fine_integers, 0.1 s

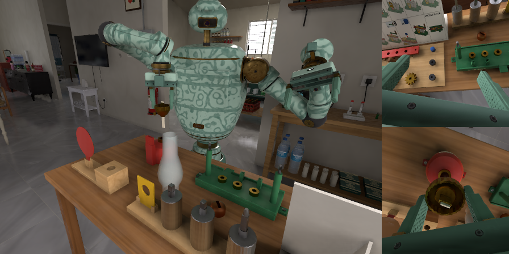R 413 -50 1020, 0 0 -100, -33 94 0, 58. L 384 426 1084, 76 -5 -64, -36 -86 -36, 110. Base. Camera 1016 337 1196, -86 -38 -35, -41 91 2
41284,-4978,101955,-5317,30949,70,5827,38366,42584,108371,-25936,7389,-12269,11000,0,0,0

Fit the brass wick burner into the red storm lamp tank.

41198,-4926,101994,-5464,30926,73,4840,38380,42600,108359,-25931,7389,-12275,11000,21,20,6
